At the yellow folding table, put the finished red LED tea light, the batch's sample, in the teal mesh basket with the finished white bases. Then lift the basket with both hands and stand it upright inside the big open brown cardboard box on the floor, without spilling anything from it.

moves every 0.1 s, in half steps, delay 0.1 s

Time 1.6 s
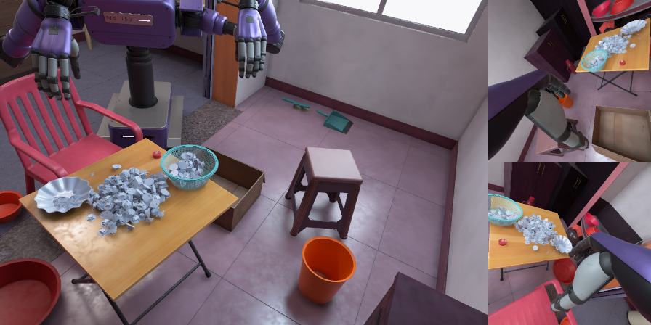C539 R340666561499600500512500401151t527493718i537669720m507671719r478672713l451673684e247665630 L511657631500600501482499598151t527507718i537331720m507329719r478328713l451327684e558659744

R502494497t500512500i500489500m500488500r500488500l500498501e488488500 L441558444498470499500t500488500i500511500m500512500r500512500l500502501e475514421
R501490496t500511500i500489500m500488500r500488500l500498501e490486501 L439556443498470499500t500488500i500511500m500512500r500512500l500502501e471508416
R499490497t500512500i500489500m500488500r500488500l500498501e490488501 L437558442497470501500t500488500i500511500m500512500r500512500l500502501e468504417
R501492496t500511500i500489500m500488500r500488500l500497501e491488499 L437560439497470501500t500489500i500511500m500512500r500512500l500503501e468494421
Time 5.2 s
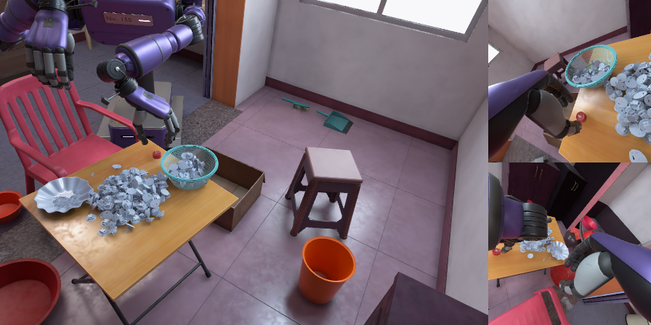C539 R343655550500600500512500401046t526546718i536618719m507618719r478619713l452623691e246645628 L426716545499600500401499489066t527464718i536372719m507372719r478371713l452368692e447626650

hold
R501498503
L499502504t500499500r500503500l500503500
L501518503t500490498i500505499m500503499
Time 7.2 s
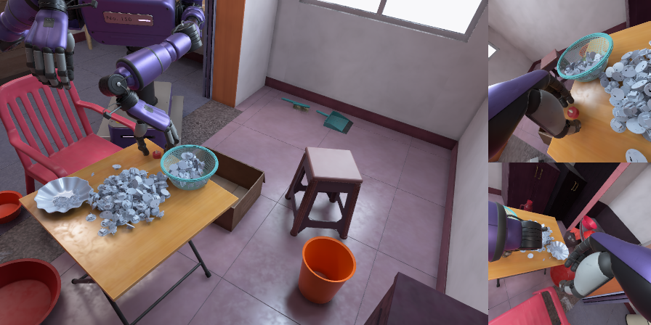C539 R344655550500600500512500401046t526546718i536618719m507618719r478619713l452623691e246645628 L425730545499600500401499489060t527461717i536375719m507375719r478374713l452370692e445634649

Lt500499500i500501500m500502500r500502500
Lt500491500i500510500m500510500r500510500l500509500
Lt500489500i500512500m500512500r500512500l500511500
Lt500490500i500512500m500512500r500512500l500511499
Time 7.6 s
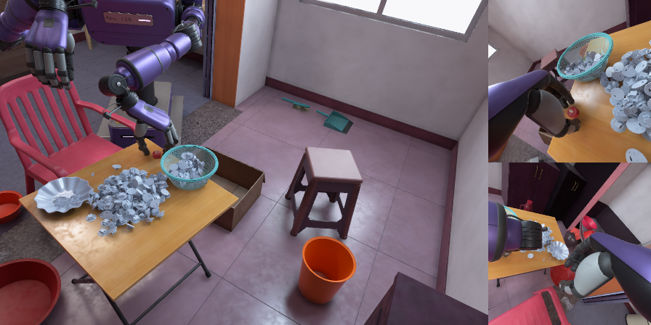C539 R344655550500600500512500401046t526546718i536618719m507618719r478619713l452623691e246645628 L425730545499600500401499489048t527455717i536382719m507382719r478381713l452376692e445634649

Lt500491500i500512500m500512500r500512500l500513500
Lt500491500i500505500m500505500r500505500l500505500
Lt500502500r500506500l500505500
Lt500498499i500503499m500500499r500504500l500505500
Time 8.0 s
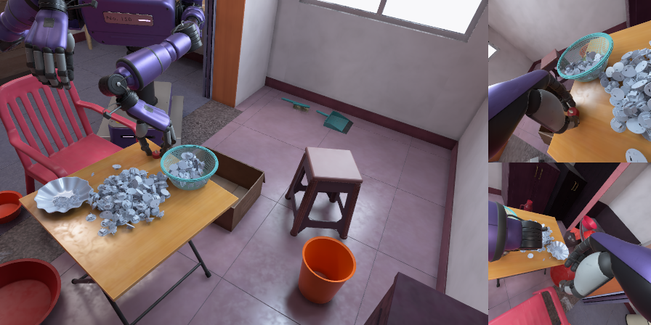C539 R344655550500600500512500401046t526546718i536618719m507618719r478619713l452623691e246645628 L425730545499600500401499489030t527448718i537391720m507392720r478393713l452388691e445634649

Lt500495498i500505498m500502499
Lt501490497i500505498
Lt501491498
Lt501491498i500507499m500503499r500502500l500501500
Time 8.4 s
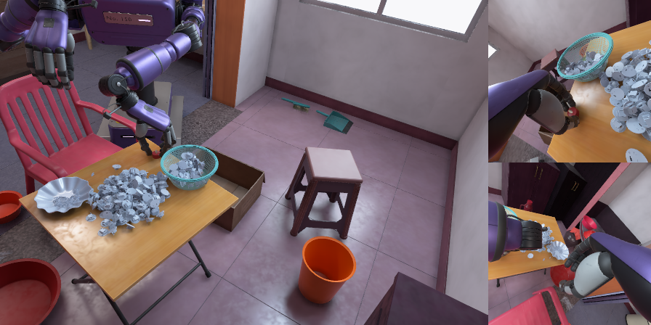C539 R344655550500600500512500401046t526546718i536618719m507618719r478619713l452623691e246645628 L425730545499600500401499489029t526447717i537392719m507392719r478397713l452393691e445634649

hold
Ll500501500
Li499507498
hold
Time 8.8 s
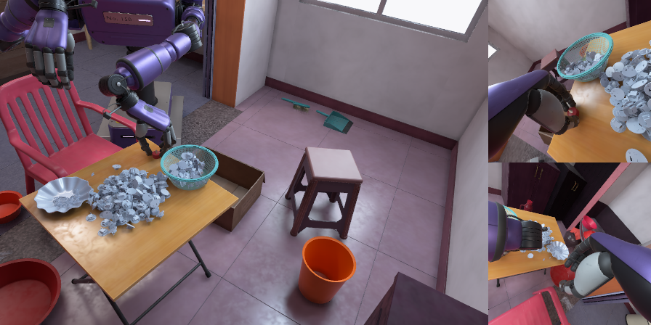C539 R344655550500600500512500401046t526546718i536618719m507618719r478619713l452623691e246645628 L425730545499600500401499489029t526447717i537392720m507393719r478399713l452394691e445634649

L501482503500502500500
L503460499499504497500
L507430497499506497500
L508410496499508497500e476476501
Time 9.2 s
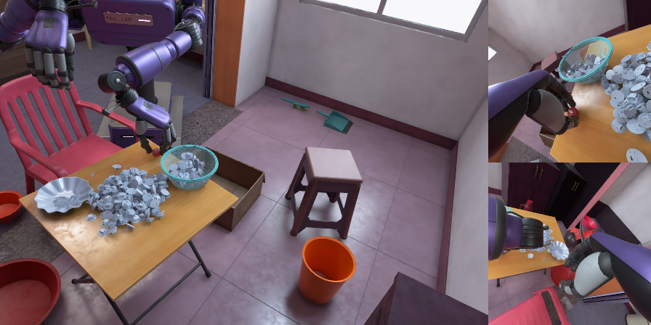C539 R344655550500600500512500401046t526546718i536618719m507618719r478619713l452623691e246645628 L426725544500600500400500491029t526448717i537392720m507393719r478399713l452395691e446632649

L519400489499510494500e473470501
L528404480499512494500e469478499
L544426466500516493500
L560452453498524489500
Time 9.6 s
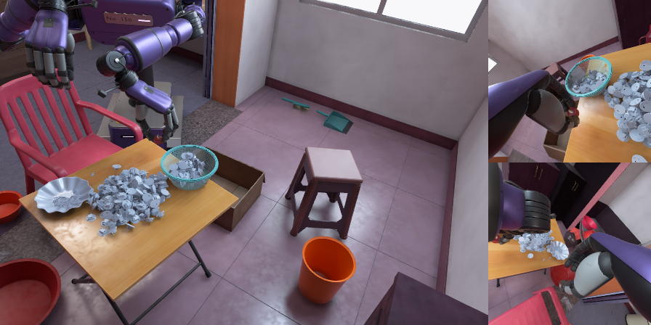C539 R343655550500600500512500401046t526546718i536618719m507618719r478619713l452623691e246645628 L431705540504600500400504500029t526448717i537392720m507393719r478399713l452395691e447621651

L572480442496526488500
L578494439494526487500
L579500437493524486500
L582500437490524486500e497538493
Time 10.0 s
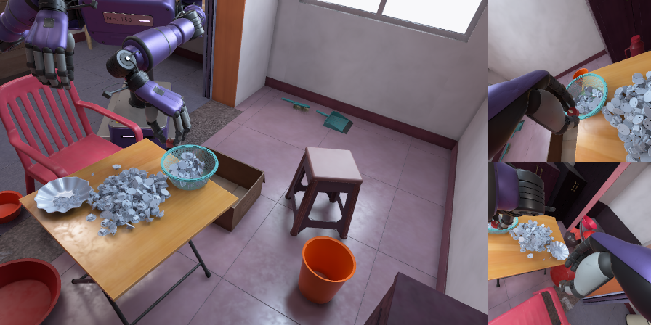C539 R344655550500600500512500401046t526546718i536618719m507618719r478619713l452623691e246645628 L447700527512599500403512519029t526448717i537392720m507393719r478399713l452395691e447620651

L577504441490528486500e511532495
L568512447488530485500e527534496
L555538457489522488500e514554493
L545564468e484578487
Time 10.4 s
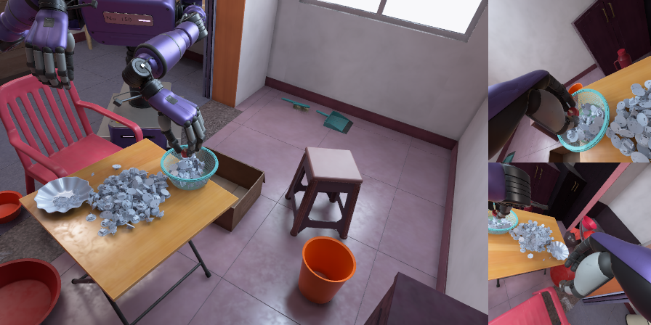C539 R344655550500600500512500401046t526546718i536618719m507618719r478619713l452623691e246645628 L463702513520598495410521538029t526448717i537392720m507393719r478399713l452395691e451623651

L528572483e470580487
L512562496
L502532504
L498510506
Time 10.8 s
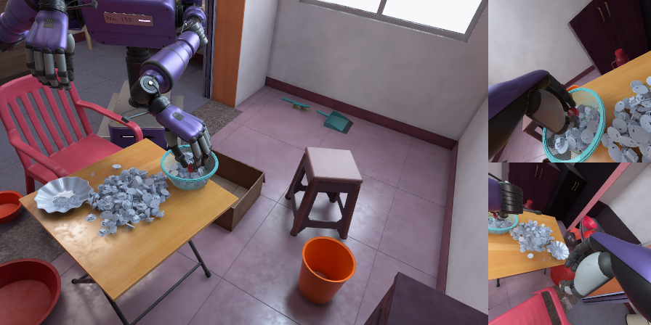C539 R344655550500600500512500401046t526546718i536618719m507618719r478619713l452623691e246645628 L468716509521597493411522539029t526448717i537392720m507393719r478399713l452395691e451632649

hold
hold
hold
hold
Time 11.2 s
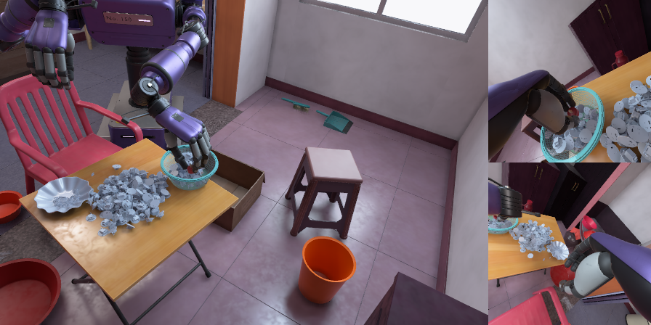C539 R344655550500600500512500401046t526546718i536618719m507618719r478619713l452623691e246645628 L468717509522597491411524539029t526448717i537392720m507393719r478399713l452395691e453632649

hold
L498496506
hold
hold
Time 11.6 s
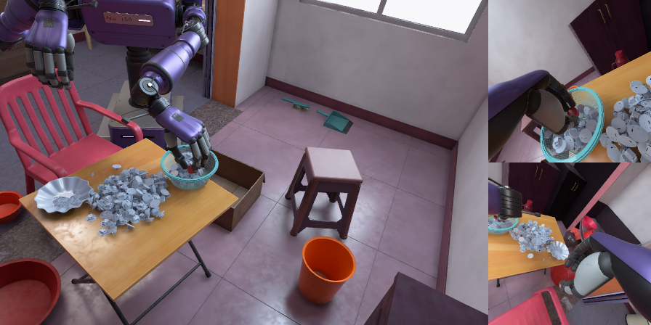C539 R344655550500600500512500401046t526546718i536618719m507618719r478619713l452623691e246645628 L468717509522597491411523539029t526448717i537392720m507393719r478399713l452395691e453632649

hold
L501498506
L501504506
L501508506
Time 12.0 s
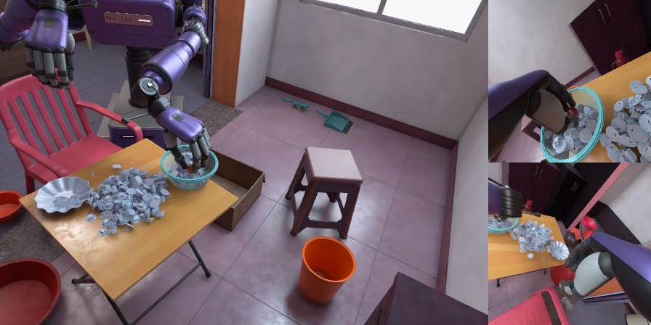C539 R344655550500600500512500401046t526546718i536618719m507618719r478619713l452623691e246645628 L468717509522597491411523539029t526448717i537392720m507393719r478399713l452395691e452632649

L498510506
L500508507
L500506507t502491498
L501506506
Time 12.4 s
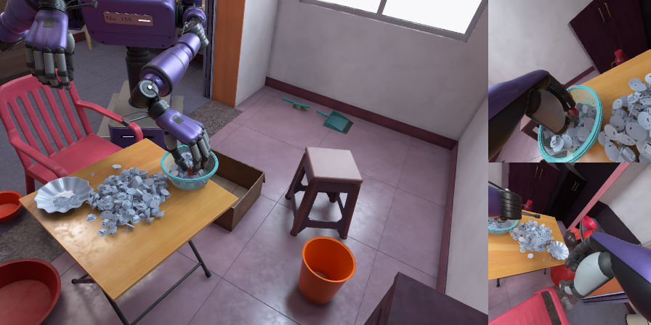C539 R343655550500600500512500401046t526546718i536618719m507618719r478619713l452623691e246645628 L468719509522597491411523539029t526448717i537392720m507393719r478399713l452395691e452634649

L501510506
hold
L500502507
hold
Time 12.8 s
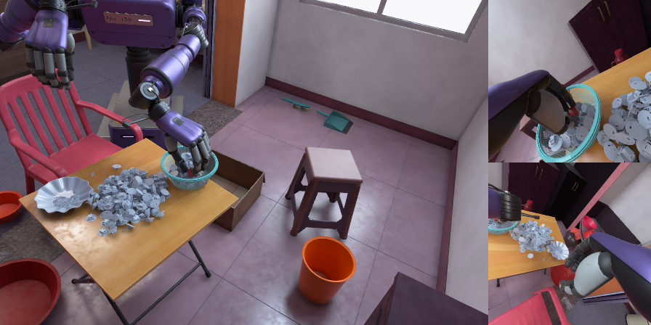C539 R344655550500600500512500401046t526546718i536618719m507618719r478619713l452623691e246645628 L468721509522597491411523539029t527448717i537392720m507393719r478399713l452395691e452635649

hold
hold
hold
hold
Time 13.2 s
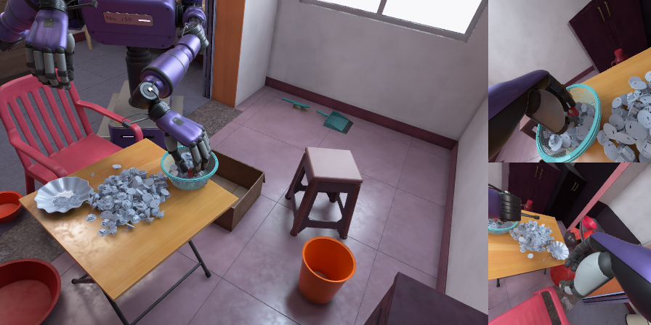C539 R344655550500600500512500401046t526546718i536618719m507618719r478619713l452623691e246645628 L468721509522597491411523539028t527448717i537392720m507393719r478399713l452395691e453635649

R509502501500498500500 Lt501494499i499505499m500501500
R521506502498496499500 Lt500498500i500502500
R535514501497492498500 Lt500501500i500499500m500499500r500499500l500499500
R544518502497488498500 L501496506t500502500i500498500m500498500r500497500l500497500
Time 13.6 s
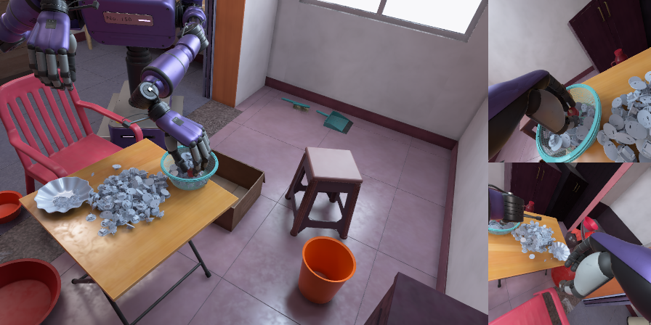C539 R346656550500600500514500401046t526546718i536618719m507618719r478619713l452623691e247645628 L468721509522597491411523539030t527448717i537392720m507393719r478399713l452395691e452635649

R555522500495486497500 L501486506t500503500i500496500m500496500r500496500l500496500
R567524501493484496500 L501476506t500504500i500495500m500495500r500494500l500494500
R574530501493482496500 L499464504t500504500i500493499m500493500r500487500l500487500
R580534498492480495500e533534500 L499458504t500501500i500496499
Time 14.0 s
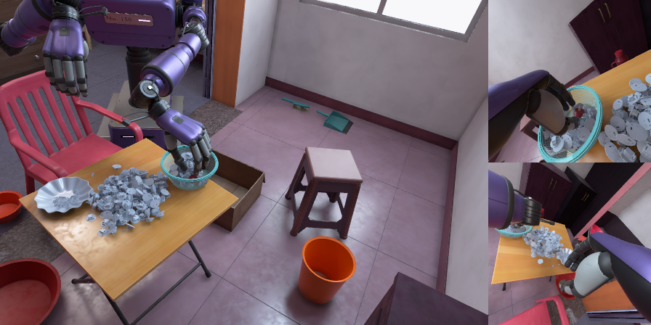C539 R359662549502600497525497403046t526546718i536618719m507618719r478619713l452623691e252649628 L468718509522597491411524539039t526452717i537387720m507388719r478392713l452388691e453634649

R583538497493478493500e531536501 L501450506
R584534500491478492500 L503444507
R582534499491480492500 L511442505
R583536497489480491500 L524448504499500504500
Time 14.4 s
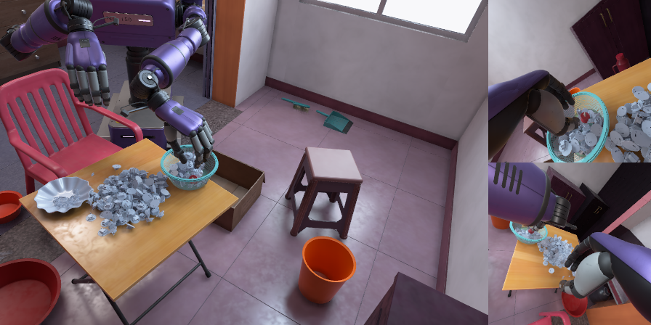C539 R378670548505600494541493409046t526546718i536618719m507618719r478619713l452623691e260653628 L469708509522597491411524539043t526453717i537384719m507384719r478383713l452379691e454629650

R583536494489480491500 L537462503495502511500
R584534493489478491500 L547478502490504515500
R583534490489476491500e536536507 L555490500491504518500
R581534486490476489500 L558496500491502521500
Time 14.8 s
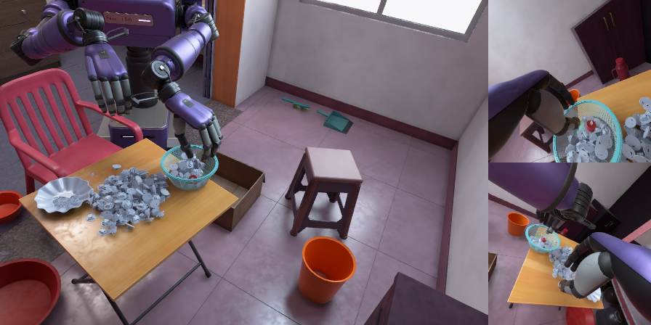C539 R396678546509599491556488418046t526546718i536618719m507618719r478619713l452623691e269659628 L476701508515598486410520540043t526453717i537384719m507384719r478383713l452379691e464623653

R580532483489476488500 L553498499490502519500
R581532482487476487500 L545500501491502518500
R580532481487476487500 L537502503493502514500
R579532478487476487500e548512510 L531506501495502508500e503528495
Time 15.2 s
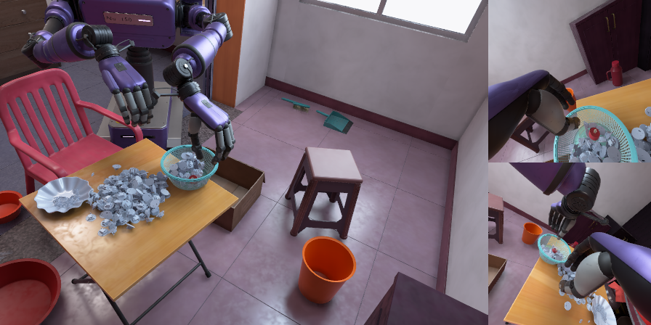C539 R415686542515598490571482432046t526546718i536618719m507618719r478619713l452623691e280661630 L486701507502598479409510540043t526453717i537384719m507384719r478383713l452379691e481622658

R579532478486476488500e543486507 L521512502498500503500
R576528476486478488500e547476509 L511512502
R560526477487478487500e549490513 L504508505
R545524479487480487500e547504516
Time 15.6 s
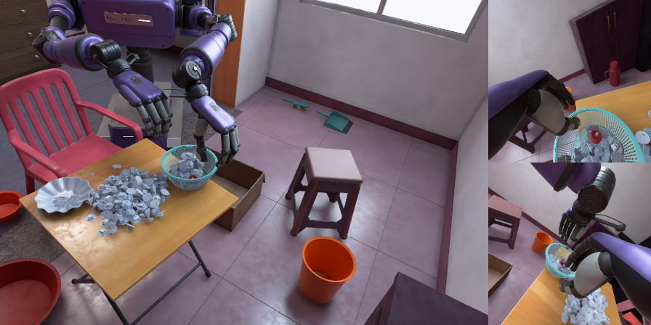C539 R433693537521597489583477450046t526546718i536618719m507618719r478619713l452623691e293655632 L490704506498597477409508541043t526453717i537383719m507384719r478383713l452379691e486623660

R537528484e545504515
R534534489494502491500e545504515 L498496503
R524536492494504494500e536506514
R512530493e528510511
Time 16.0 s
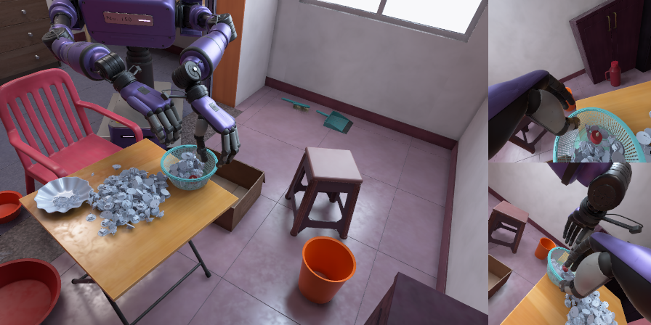C539 R441701533526596488586472458046t526546718i536618719m507618719r478619713l452623691e303652635 L490704506499597477409508541043t526453717i537383719m507384719r478383713l452379691e486623660

R503514499e521512509
Re517512507
hold
hold
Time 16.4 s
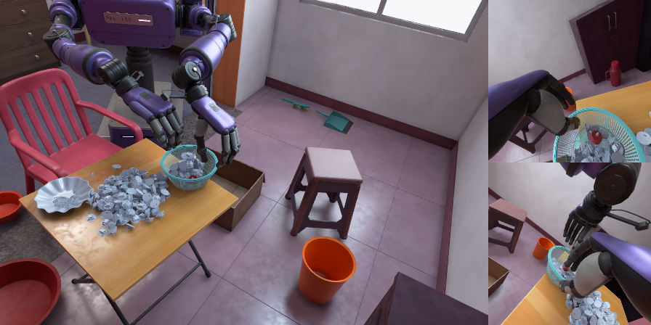C539 R443704532527595486585470457046t526546718i536618719m507618719r478619713l452623691e304651635 L490704506499597478409508541043t526453717i537383719m507384719r478383713l452379691e485623660

hold
R497496505
R499502504t500505500i500496500m500495500r500495500l500495500 L499502502t500498500m500501500r500503500l500504500
R503516502e544506517 L498518499t500495499i500502499
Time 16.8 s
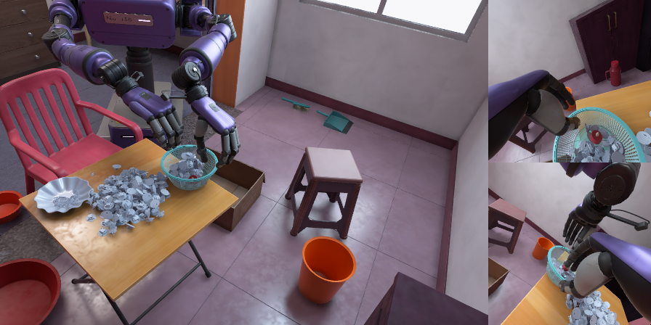C539 R443704532527595486585469457046t526546718i536618719m507618719r478619713l452622691e303652635 L490704506499597478409508540043t526453717i537383719m507384719r478383713l452379691e485623660

R506534502i500496500e550506519 L498536496t500499500i499500500
R508540498t501506498i500497499m500498499e558512524 L499548494t500497500i500501500m500501500
R507534500t500501500i500499500m499500500e560518525 L500540493t500494499i500503500m500502499
R505524503t500499500e558518524 L501528496t500491498i500505499m500503499
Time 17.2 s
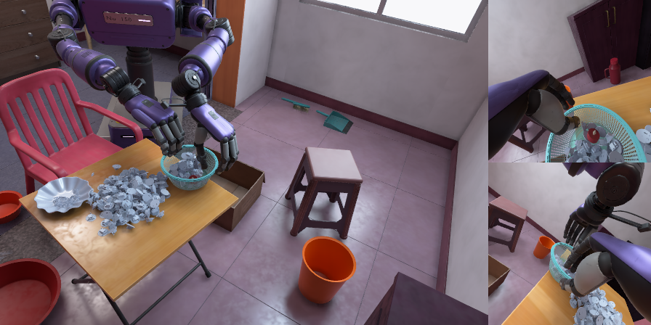C539 R445712531527595487585470458033t527554717i536612719m507613719r478614713l452618691e307652636 L490713504499598478409508541038t527449717i537385719m507385719r478386713l452383691e483627658

R501516506 L498516499t500502500i500499500m500501500
L498504503t500501500i500499500
R498496511m501500500 Lt500506502i500500501
Lt500500501i500500501
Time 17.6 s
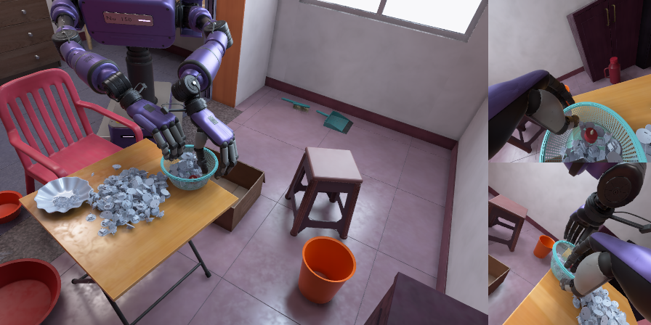C539 R446716530527595486585470457036t526551717i536613719m506613719r478614713l452618691e311653638 L490717504499597478409508541034t527446716i537386719m507387719r478386713l452383691e482630657

L501498503t500496500i500502500m500501500
Rt500504500i500496500m500495500r500495500l500495500 Lt500496500i500505500m500504500r500505500l500506500
Lt500497500m500505500
Ri500496500m500495500r500495500l500495500 Lt500498500i500505500m500505500r500505500l500506500
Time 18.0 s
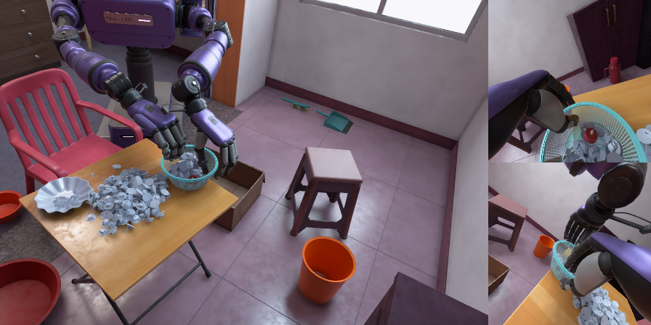C539 R446716530527595486585470457031t526553717i536611719m507610719r478611713l452615691e311654638 L490717504499598478409508541028t527444717i537390719m507389719r478389713l452386691e482630657

Rt500503500i500496500m500495500r500495500l500495500 Lt500497500i500505500m500505500r500505500l500506500
Ri500496500m500495500r500495500l500495500 Li500505500m500505500r500505500l500506500
Rt500503500i500496500m500495500r500495500l500495500 Lt499497500i500500499m500505500r500505500l500506500
Rt500503500i500496500m500495500r500495500l500495500 Lt499497500i500498499m500505500r500505500l500506500
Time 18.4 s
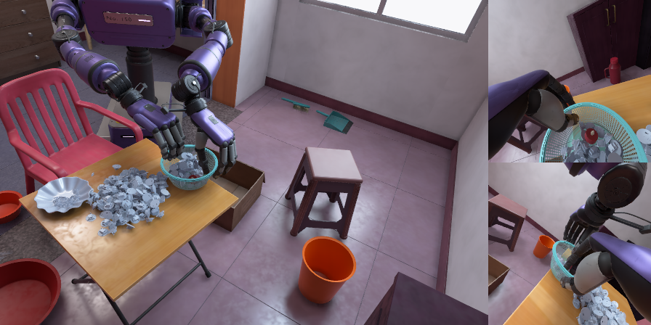C539 R446716530527595486585470457021t527557717i536606719m507604719r478605713l452608691e311653638 L490717504499597478409508540019t527441717i537395720m507396719r478395713l452394691e482630657

Rt500503500i500496500m500495500r500495500l500495500 Lt500497500i500498500m500505500r500505500l500506500
Rt499503500i500495500m500495500r500495500l500495500 Lt500497500i500498500m500505500r500505500l500506500
Rt499504500i500495500m500495500r500495500l500495500 Lt500497500i500498500m500505500r500505500l500505500
Rt500504500i500495500m500495500r500495500l500495500 Lt500497500m500505500r500505500
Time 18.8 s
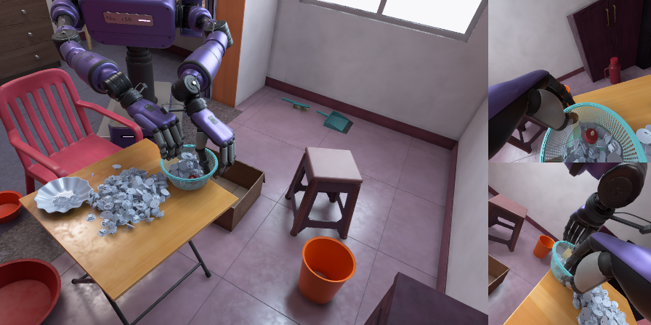C539 R446716530527595486585469457012t526561717i536600719m507597719r478598713l452602691e311653638 L490716504499597478409508540014t526437717i537392719m507402719r478402713l452402691e482630657

Rt500499500i501500500m500499500r500495500l500495500 Lt500496500i500498500m500505500r500505500
Rt501508498i500496499m500499499r500498499 Lm500501500
Rt502518495i499492497m500497498r500497499 Lt499500500m500501499r500497500l500495500
Rt502525492i499488495m500495497r500496498 Lt501492497i500504499m500503498
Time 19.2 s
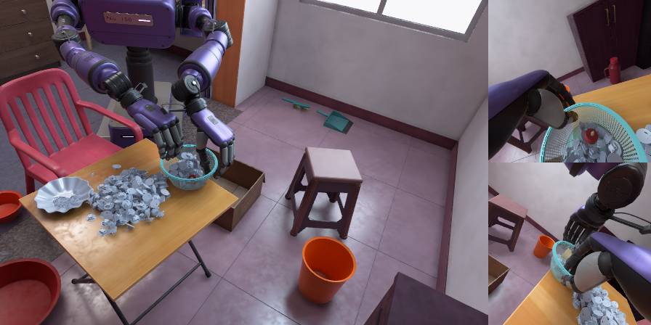C539 R446716530527595486585469458008t527562717i537598720m507594719r478595713l452596691e311653638 L490717504499597478409508541010t527434718i537390719m507406720r478407713l452404691e482630657

Lt502483494i500509498m501506497
Rt502523492i499486495m500495498l500498500 Lt502478492i499511497m501507497
hold
Lt501482494m500507497
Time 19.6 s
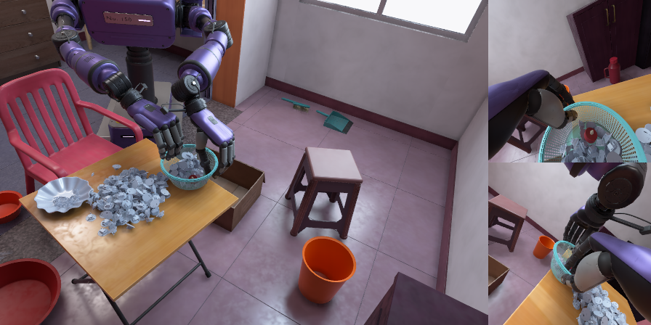C539 R447716530528595486585469458004t527565717i536598719m507593718r478595713l452595691e311654638 L490717504499598478409508541002t527430716i536394718m507407719r478403713l452399691e482630657

hold
Li500508498l500501500
Li500509498
Lr500501500
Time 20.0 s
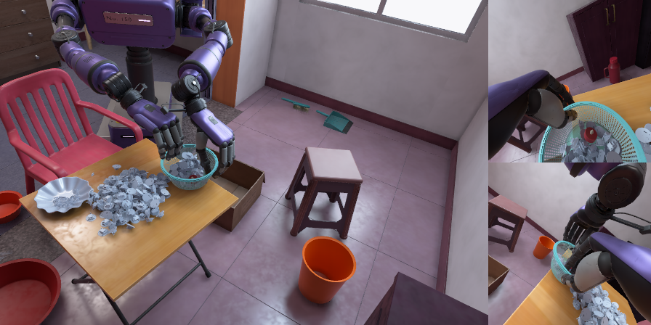C539 R447716530528595486585469458004t527565717i536598719m507593718r478595713l452594691e310654638 L489717504498598478409508541002t527429716i536394718m507407719r478403713l452400691e482630657

R492486509 L502488504
R493472510 L503474507
R500458519 L510460518
R512450537 L520452535
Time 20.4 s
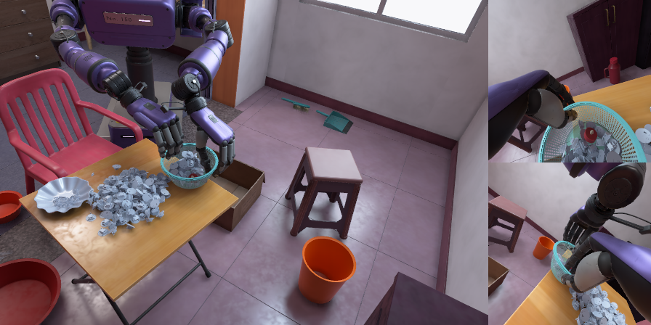C539 R447713531528595486585468458004t527565717i536598719m507592718r478595713l452594691e309653637 L490714504499597478409508541002t527429716i536395719m507407719r478404713l452400691e483630657

R525460557t500520493r501494498 L534458554e544482524
R537476575 L544476572e562478536
R544490586 L552490585
R548498591e517494504 L556496589
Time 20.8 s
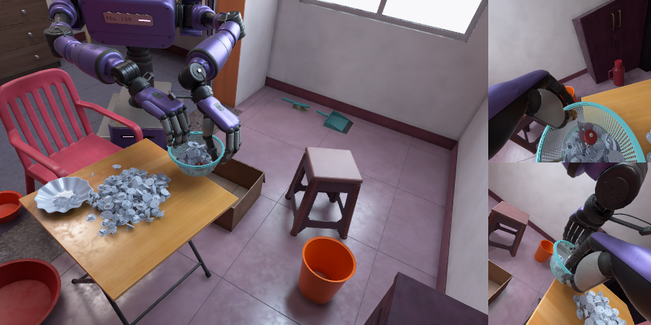C539 R454707543528595485585468457002t527566716i536597719m507592718r478595713l452594691e304648635 L496708516500597476409510540002t527429716i536394719m507408719r478404713l452400691e497620666

R548502594502500504500 L558502591i500510496m501507497
R548504594 L557506592506500502500
R548510594 L557512592e559510548
R547518593 L555518591e553510547
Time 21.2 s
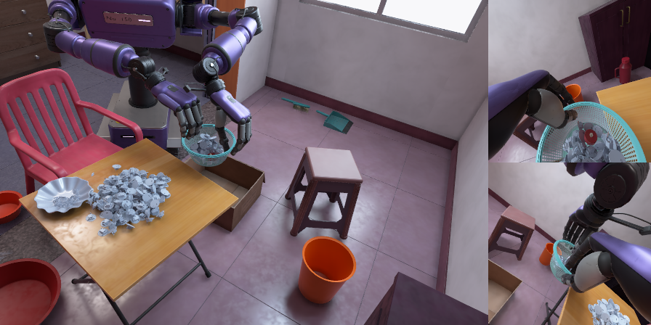C539 R465709562527595485585469457002t527566716i536597719m507592718r478595713l452594691e304643635 L508709536500597475409511541002t527429716i537394718m507408719r478404713l452400691e518617681

R547524593504500505500e539536516 L553524590e549514546
R542532592 L551532591e547518545
R541538591 L548536587e544522546
R537542589502500504500i500487496r501493497e538562518 L544540586e537526541
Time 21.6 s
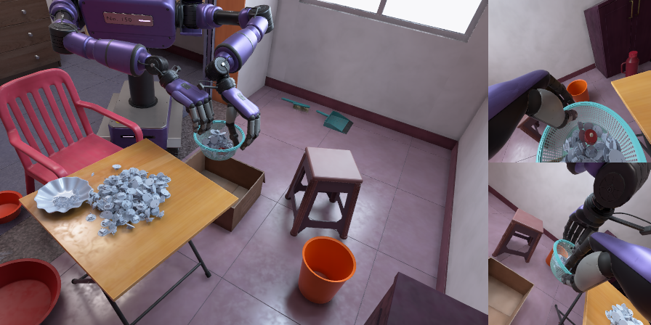C539 R475715581526595485585470457002t527566716i536597719m507592718r478595713l452594691e308645637 L518716555499597475409510541002t527429716i537394718m507408719r478404713l452400691e533618697

R532550586e536574519 L539550583504500498500e532530538
R529564584504500505500e535560520 L534560580e530532534
R524568580e533554519 L530566577
R519570577504500505500e528578523 L525568574e528558530
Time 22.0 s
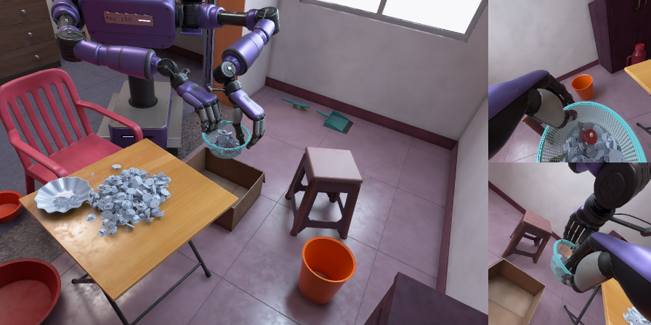C539 R483726599525596486585471456003t527566716i537597719m507592718r478595713l452594691e314654639 L525727572500597476410510541002t528429716i537394718m507408719r478404713l452400691e544623711

R515576575e527582525 L520572571t499483494
R513584571504500505500t499520493 L520580568503500499500
R509582566 L516578563
R507584567 L513580564
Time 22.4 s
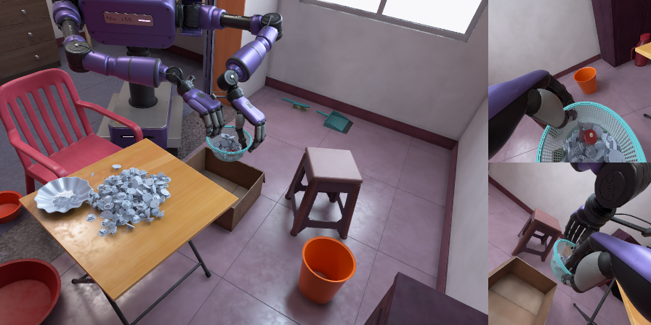C539 R486742613524596487585473456003t527565717i537597719m507592718r478595713l452594691e318668643 L529744587500597476410510542002t527429716i537394718m507408719r478404713l452400691e551633722

R506588564504502505500e523554527 L510584562e504536505
R503590562e525550528 L509586559501500498500e503532499
R501588560e521552530 L508584558e501532496
R501588560501500506500e520556532 L506584557499500497500e499534494
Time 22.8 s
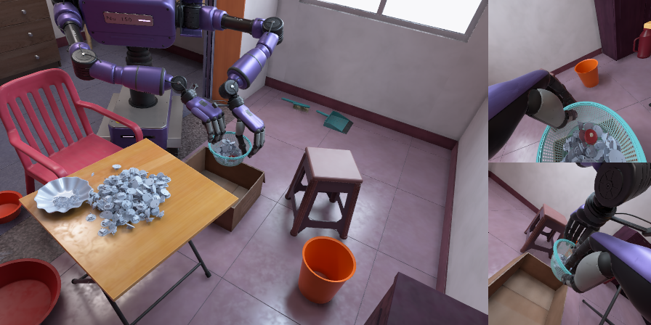C539 R488761626523596487585473455003t526565717i537597719m507592718r478595713l452594691e320680648 L530762599500597477410510543002t527429716i537394718m507408719r478404713l452400691e554640728

R499590559e520556535 L504586555e497536491
R498590558e519556536 L504588555e494536487
R498584551502502504500e513566542 L503580550e495542489
R497578548e508584550 L502572544501500498500e498554496
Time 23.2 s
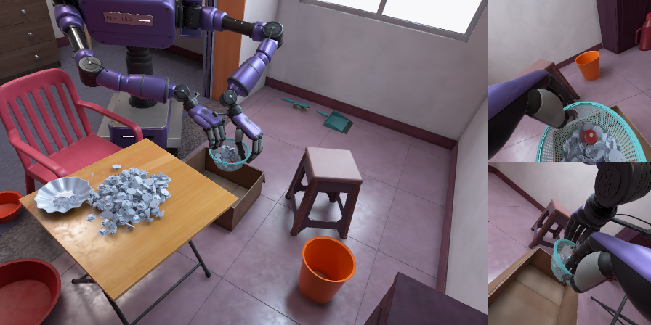C539 R489780638522597487585474455003t526565717i537597719m507592718r478595713l452594691e323692654 L531781611500597476410510543002t527429716i537394718m507408719r478404713l452400691e555647731

R495570540e503588554 L502564537e497558501
R495554533e500576550 L503548528e495546497
R496534521e502550537 L502528518
R495518511 L502512508
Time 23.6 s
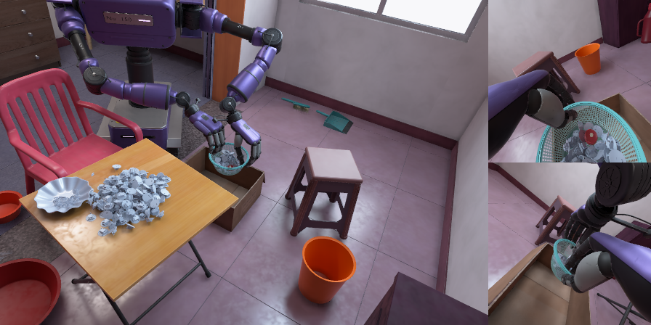C539 R489793645522597488585475454003t526565717i537597719m507592718r478595713l452594691e323709664 L531794618500597477410510543002t527429716i537394718m507408719r478404713l452400691e556657734

Lt499484495i499511497
hold
hold
R496504502 L503498499
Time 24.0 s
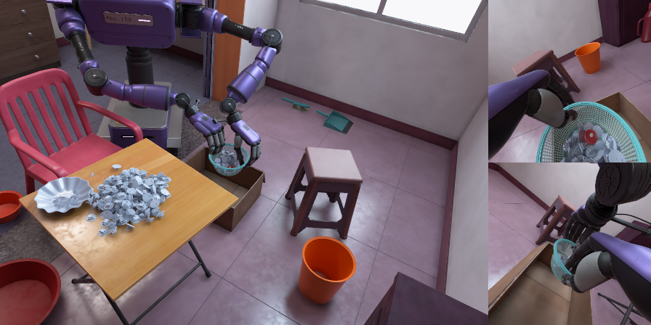C539 R488794646522597488585475454003t526565717i537597719m507592718r478595713l452594691e322713666 L530795618500597477410510543002t527429716i536394719m507408719r478404713l452400691e555658734

Re510488511 L503498499e489500476
Re512478518 Le485492471
Re513472520 Le482486469
Re515472522 Le482488469
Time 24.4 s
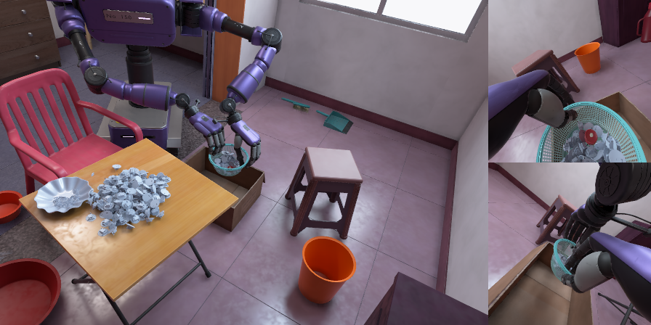C539 R488794646522597488585475454003t526565717i537597719m507592718r478595713l452594691e322711668 L530795618499597477410510543002t527429716i536395719m507408719r478404713l452400691e555656733

R496502502e513474520 L504498501e482490469
R496498502e512478518 L503492499e484492473
Ri499487495m500497499r502493497e510486511 Le487498477
hold
